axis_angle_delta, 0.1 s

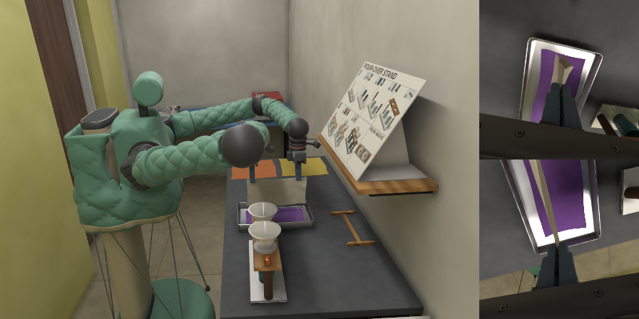R 497 -142 1000, -1 -12 -99, -5 -99 12, 3. L 690 -150 999, -1 -12 -99, -4 -99 12, 2. Base. Camera 398 -1450 1626, 4 93 -38, 100 -6 -6

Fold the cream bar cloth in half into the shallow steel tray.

right position: -0.6 -3.5 -0.1; rotation: -1.00 -0.07 0.00 1.4; gripper: 0.6
left position: -0.6 -3.5 -0.1; rotation: -1.00 -0.07 0.00 1.4; gripper: 0.0
base: 0.0 0.0 0.0
